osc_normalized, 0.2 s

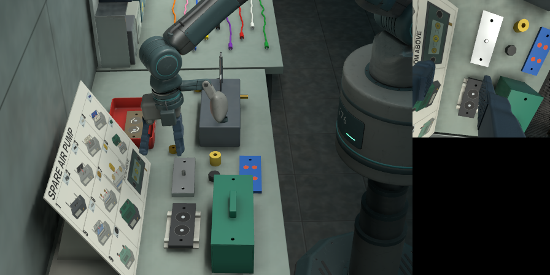R 674 105 153, -9 2 -100, -94 33 9, 68. Camera 965 1348 1146, -22 -77 -60, -95 30 -2

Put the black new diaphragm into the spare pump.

[-0.016, 0.343, -0.267, -0.002, 0.001, -0.007, -0.51]
